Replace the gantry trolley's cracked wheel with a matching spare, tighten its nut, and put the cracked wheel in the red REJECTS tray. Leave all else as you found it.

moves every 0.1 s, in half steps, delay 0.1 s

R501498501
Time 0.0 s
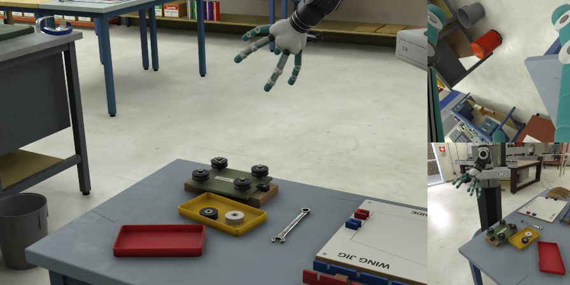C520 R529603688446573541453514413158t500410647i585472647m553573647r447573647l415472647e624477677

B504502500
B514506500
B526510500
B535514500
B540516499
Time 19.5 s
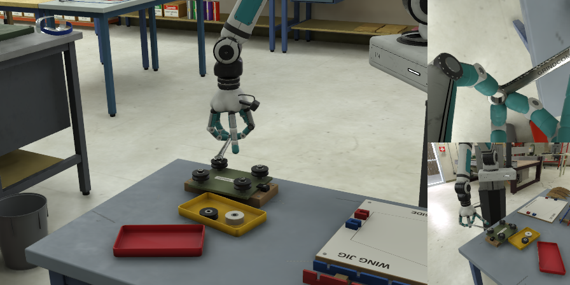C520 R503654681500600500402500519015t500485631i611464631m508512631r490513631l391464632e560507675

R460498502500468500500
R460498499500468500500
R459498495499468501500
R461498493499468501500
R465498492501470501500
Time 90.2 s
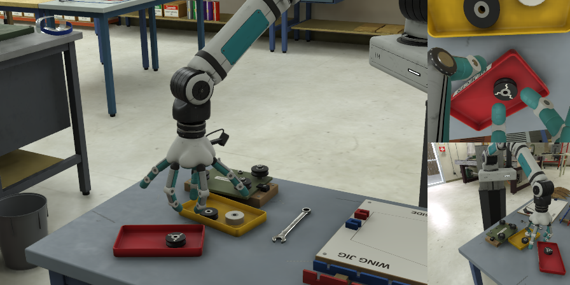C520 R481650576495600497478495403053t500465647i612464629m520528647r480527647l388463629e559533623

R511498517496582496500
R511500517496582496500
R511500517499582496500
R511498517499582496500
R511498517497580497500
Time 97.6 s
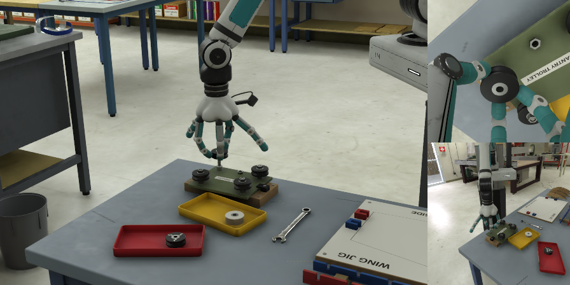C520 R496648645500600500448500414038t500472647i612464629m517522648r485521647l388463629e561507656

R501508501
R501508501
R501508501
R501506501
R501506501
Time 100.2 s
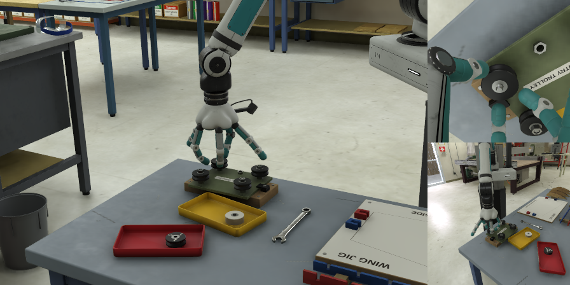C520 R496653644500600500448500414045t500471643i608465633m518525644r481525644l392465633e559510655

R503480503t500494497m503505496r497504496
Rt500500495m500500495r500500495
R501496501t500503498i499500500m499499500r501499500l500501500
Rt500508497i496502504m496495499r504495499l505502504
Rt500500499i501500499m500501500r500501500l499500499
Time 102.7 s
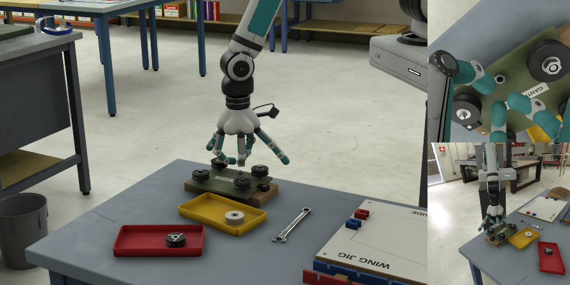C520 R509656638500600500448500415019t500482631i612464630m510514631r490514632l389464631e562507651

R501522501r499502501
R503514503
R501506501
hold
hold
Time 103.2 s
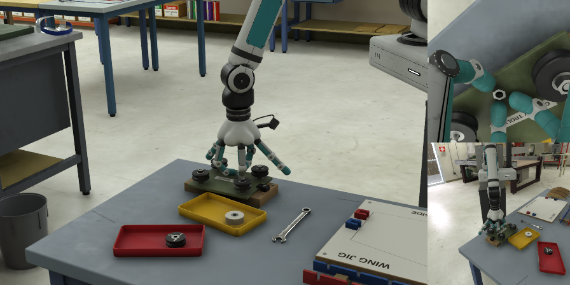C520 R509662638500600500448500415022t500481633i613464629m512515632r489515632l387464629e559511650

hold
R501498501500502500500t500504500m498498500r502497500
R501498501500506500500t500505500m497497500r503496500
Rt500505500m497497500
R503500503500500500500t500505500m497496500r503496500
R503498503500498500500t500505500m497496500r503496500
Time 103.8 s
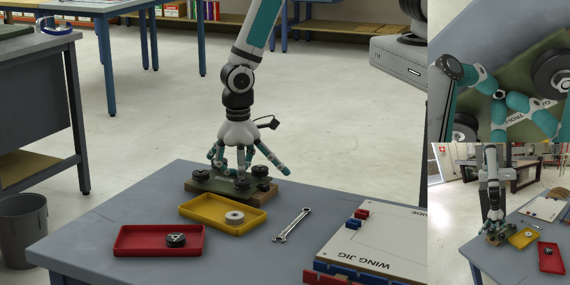C520 R509662638500600500446500416013t500486633i613464629m509513632r491512632l387463629e559511650

R501498501499496501500t500501500m499498500r503496500
Rt500502498i499500500m499499498r501499498l501500501
R501500501500498500500t500506494i497501503m497496495r503496495l504501503
Rt500509493i494502505m495494494r504495494l506502505
Rt500506495i494502505m497495496r503496496l506502505
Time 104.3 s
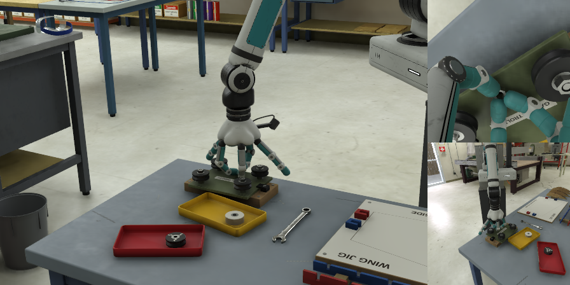C520 R509662638500600500448500415009t500488632i611464631m508511632r493510632l389464631e559511650

Rt500506496i494502505m497495497l506502505
Ri494502505l506502505
Ri503499497l497499497
Ri503499497l496499496
hold
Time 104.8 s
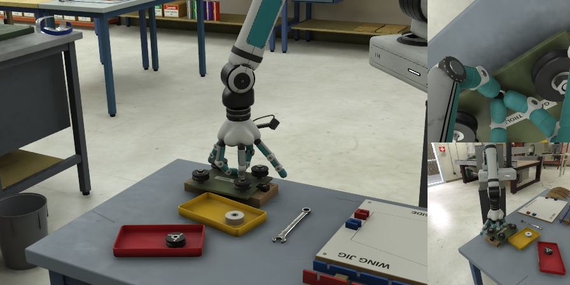C520 R509662637500600500448500414009t500488632i605466635m508511632r493510632l394466635e559511650

Ri503499497m496495496l495498496
Ri503499497
Ri504498496
hold
hold
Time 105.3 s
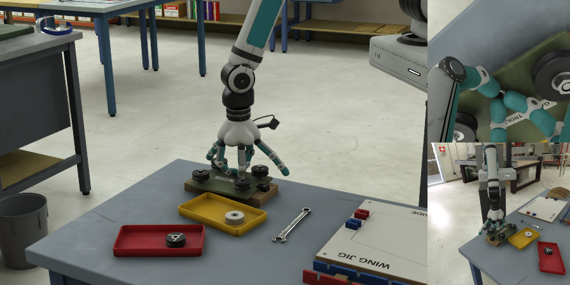C520 R509662638500600500448500414009t500488632i611464630m508511632r493510632l388464630e559511650

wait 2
R501490501
R501478501
R501458501
R500446503500496500500
R494452505499474499500
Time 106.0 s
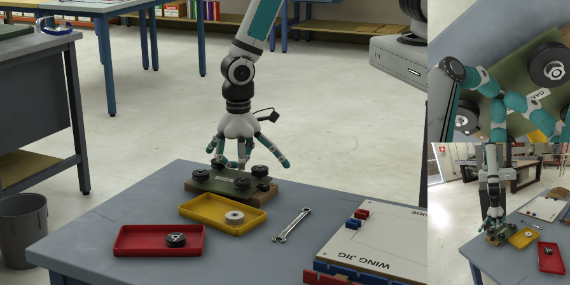C520 R509655637500600500449500414009t500488632i612464629m508511632r493510632l388463630e562507650

R490466510499450499500
R484482512499428499500
R481492512497414500500
R483498511497410500500
R486498511497410500500
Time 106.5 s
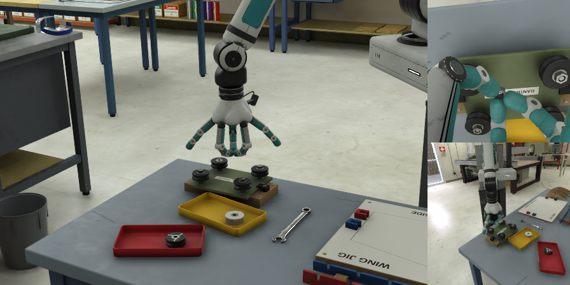C520 R505649640501600498507498400009t500488632i612464629m508511632r493510632l388463630e564504653

R486498511496410501500
R486498511497408503500
R484498512497408503500
R483498511496410501500
R481500512496410501500
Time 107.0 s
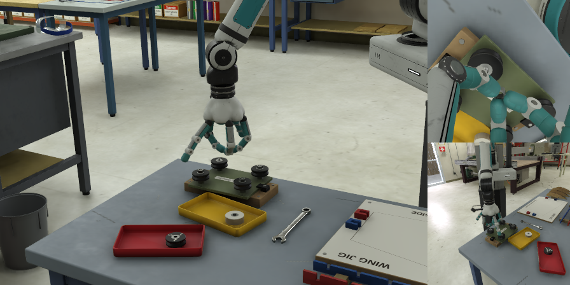C520 R501649642502600497581496442009t500488632i612463629m508511632r493510632l388463630e562506655

R481502512497414503500
R487508510497440503500
R493512507499470501500
R497510506499490501500
hold
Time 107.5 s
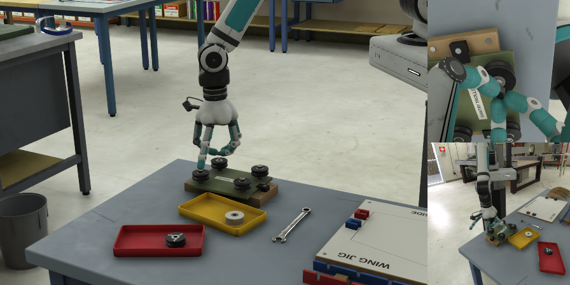C520 R497652645503600496600497494009t500488632i612463629m508511632r492510632l388463630e559510657

hold
R503498500500500500500
hold
R500502500
R500506500
R503508500
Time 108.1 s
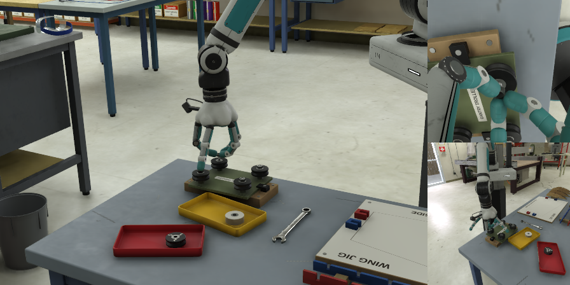C520 R496653644503600495600497494009t500488632i612463629m508511632r492510632l388463630e558510657

R504506502
hold
hold
R503500503501530499500
R503500503503562497500
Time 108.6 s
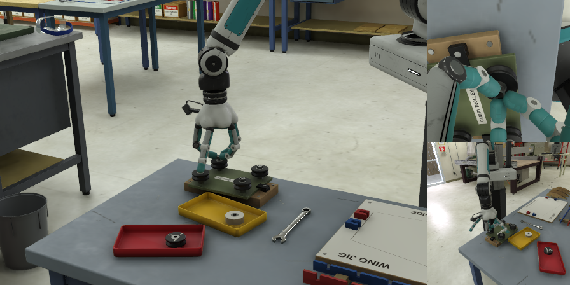C520 R496654644503600495600497491009t500488632i612463629m507511632r492510632l388463630e558511657

R504500502502584496500
R504500502502596496500
R504500502503602494500
R504500502503604494500
R504500502502602496500
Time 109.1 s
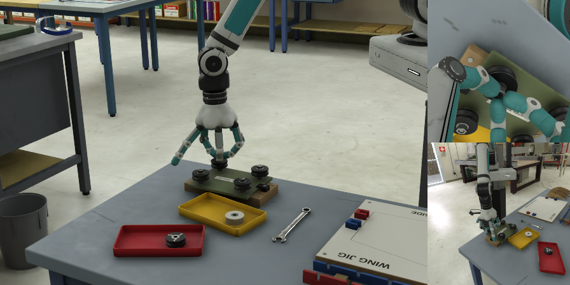C520 R496654644503600496557495418009t500488632i612463629m507511632r492510632l388463630e558511657

R504500502502602496500
R503500500503604494500
R503500500503604494500
R503500500503602494500
R503500500503602494500
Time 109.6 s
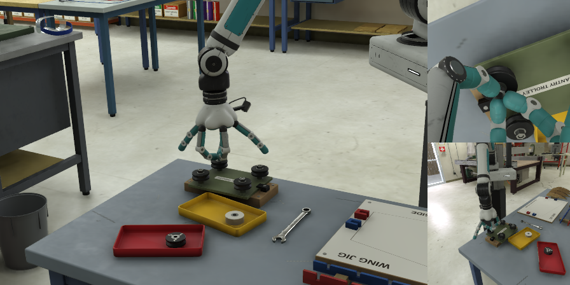C520 R496654644503600496462497407009t500488632i612463629m507511632r492510632l388463630e558511657

R503500500502602496500
R503500500503602497500
R503500500503602494500
R503500500503602494500
R503500500502604496500
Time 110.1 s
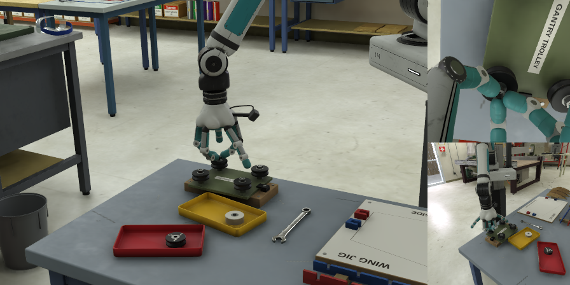C520 R497654644503600496402502480009t500488632i612463629m507511632r492510632l388463630e558511657

R503500500502604496500
R503500500503602494500
R503500500503602494500
R503500500503602497500
R503500500503602497500
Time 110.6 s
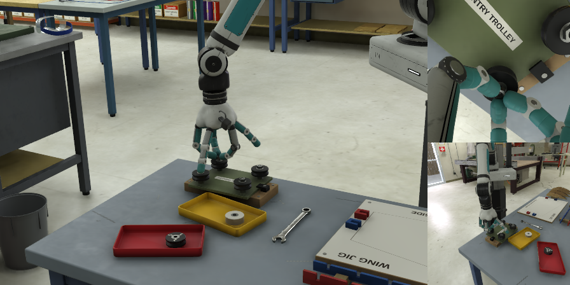C520 R497654644503600495430505571009t500488632i612463629m508511632r492510632l388463630e558511657

R501500501503602494500
R501500501503604494500
R501500501502604496500
R501500501502602496500
R501500501503602494500
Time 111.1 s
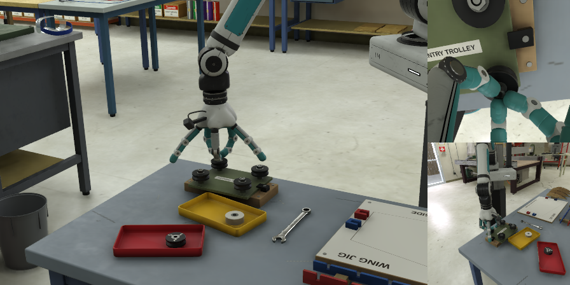C520 R497654644503600495522504598009t500488632i612463629m508511632r492510632l388463630e558511657

R501500501504602496500
R501500501503602497500
R501500501502594496500
R501500501502582496500
R501500501501554499500
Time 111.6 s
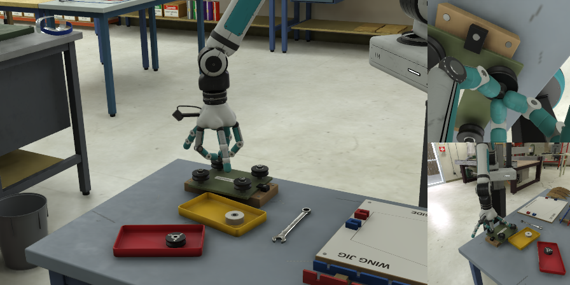C520 R496654644503600495592499540009t500489632i612463629m508511632r492510632l388463630e557511657

R503500500500522500500
R501500501500504500500
hold
Rl500500499
R501500501500498500500t500502499m498498499r501498499
R501500501500494500500t500499500m500500501r500501500l499500500
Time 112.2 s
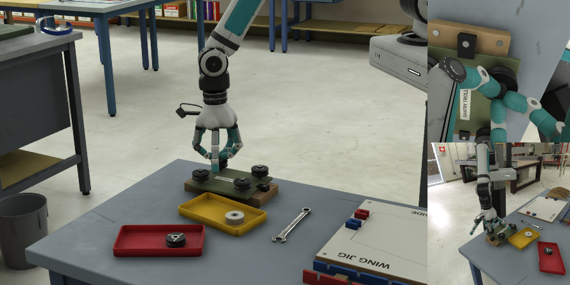C520 R496654644503600495597499524009t500489632i612463629m507511632r492510632l389464630e558511657

R501500501499476501500m500501500l499500500
R501500501499452501500t500499500m501501500r499501500
R501500501498426504500t500499500r499501500
R501500501497408506500t500498500m502502500r499502500
R501498501496400504500t500496500m503503500r498504500
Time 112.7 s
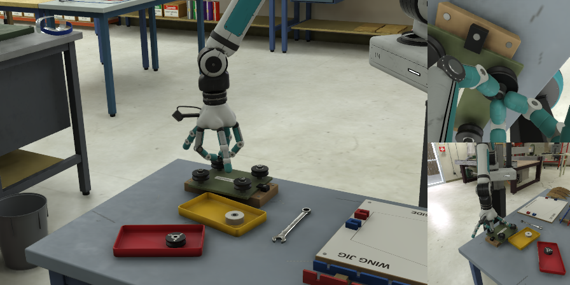C520 R496654644503600496583500556012t500487632i612463629m508512632r491511632l388464630e557511656

R501498501497398503500t500496500m502502500r499503500
R501498501497398506500r499501500
R501498501497398506500i501500500
R503496503497398506500r500500501
R501498501497398506500
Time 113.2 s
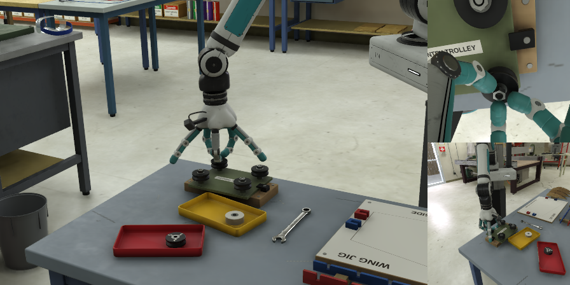C520 R497654644503600496500504600019t500482632i612463629m510514632r489514632l388464630e557511657

R501498501496398504500
R501498501497398503500r500501500l499500499
R501498501498398504500m500500501
R501498501497398506500
R501498501497398506500
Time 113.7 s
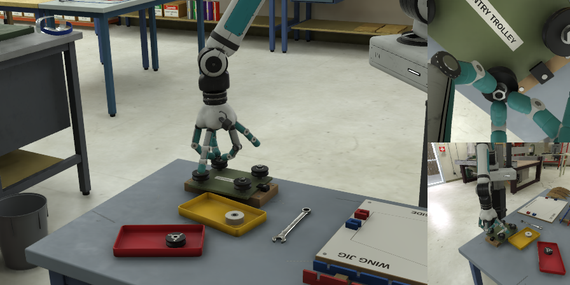C520 R497654644503600496416505555020t500482632i613463629m510514632r490514633l387464629e557511656

R501498501497398506500
R501498501497398503500
R501498501497398503500
R501500501497398506500
R501500501497400506500
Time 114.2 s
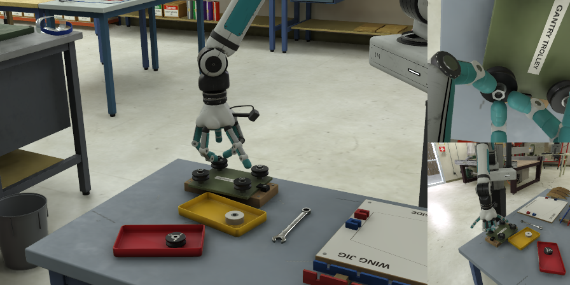C520 R497654644503600496408501460020t500482632i613463629m510515633r489515633l387464629e557511657

R501498501497400506500
R501498501497398506500
R501498501498398504500
R501498501498398504500
R501498501496398504500
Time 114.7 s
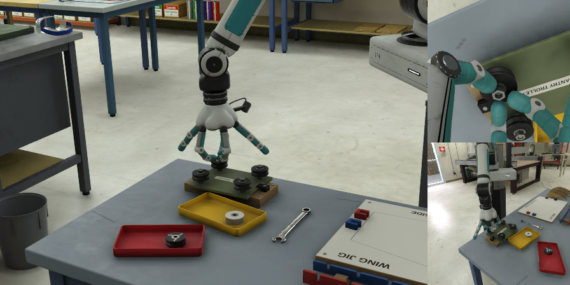C520 R496654644503600496482496402020t500482632i613463629m510515633r489515633l387464629e557511657

R501498501496398504500
R501498501497398506500
R503498500497398506500
R503498500498398504500
R501498501498404504500
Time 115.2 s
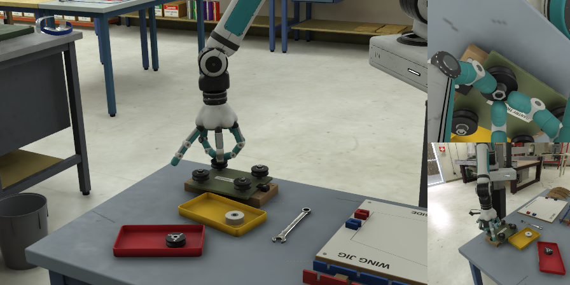C520 R497654644503600495572495431020t500482632i613463629m510515633r489515633l387464629e557511657

R501498501497414506500
R503498503497436503500
R503498503499470501500
hold
hold
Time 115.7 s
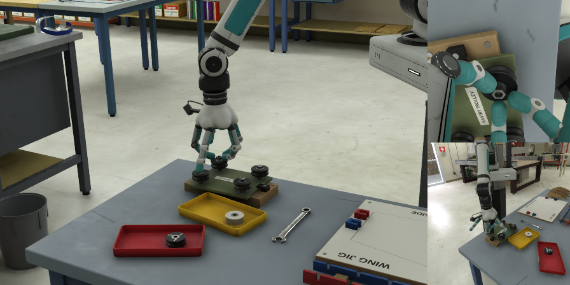C520 R497654644503600495599497490020t500482632i613463629m510515633r489515633l387464629e558511657

Rt500501500m499498500r501499500
R500498503500502500500t500505500m497496500r503496500
Rm497495499
R501498501500502500500t500505500m497495499r503496500
Rt500505500m498498500r503496500
Rt500500499m499499499r500499499
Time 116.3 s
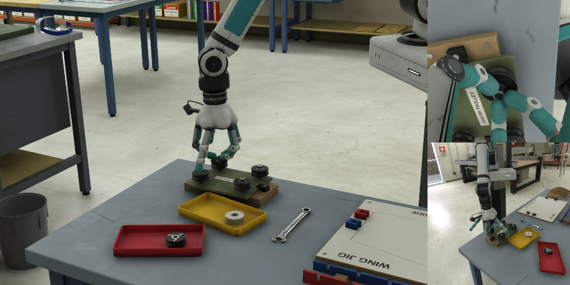C520 R496654645503600495599497489011t500487633i613463629m508511633r492511633l387464629e558511657

R501500501t500507494i498501502m495494494r504494494l502500502
Rt500513488i495502505m492488488r508489489l504501504
Ri494502505m492489490l506502505
Ri494502505l506502505
Ri505498494l498499497
